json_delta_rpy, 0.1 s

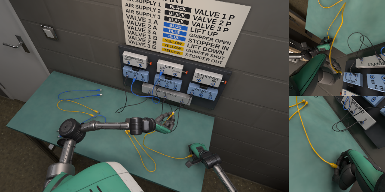R 515 -248 -1, -1 1 -100, 85 53 -1, 1, tips 18 35 106, 20 57 107, 7 44 69, -10 41 61, -21 40 55. L 565 -81 263, 94 -35 -6, 25 53 81, 3, tips 15 -39 124, 24 -57 125, 6 -57 125, -10 -43 56, -22 -42 51. Base. Camera 50 -138 1104, 56 20 -80, 34 -94 -1

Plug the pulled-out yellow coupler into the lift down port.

{"right": {"position": {"x": 0.3, "y": 0.1, "z": 13.1}, "grip": 0.00, "middle": {"middle_x": 0.0, "middle_y": 0.0, "middle_z": -1.1}}, "left": {"position": {"x": 8.6, "y": 6.5, "z": 13.8}, "rotation": {"roll": -0.4, "pitch": -0.9, "yaw": 3.9}, "grip": 0.00}}
